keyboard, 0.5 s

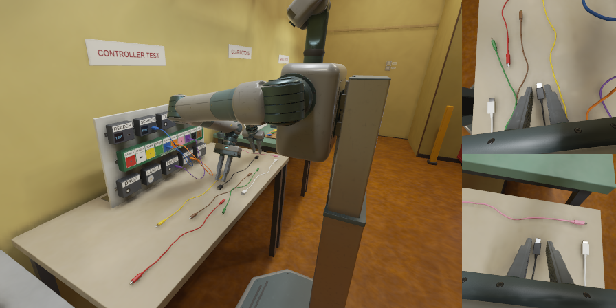R 170 511 1430, 25 87 43, 88 -1 -48, 30. L -48 512 1032, -24 87 -44, -88 0 48, 25. Base. Camera 564, 0 35 94, 100 -1 0

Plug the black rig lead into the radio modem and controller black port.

R> a3 f26 s3 L> a3 f26 s3
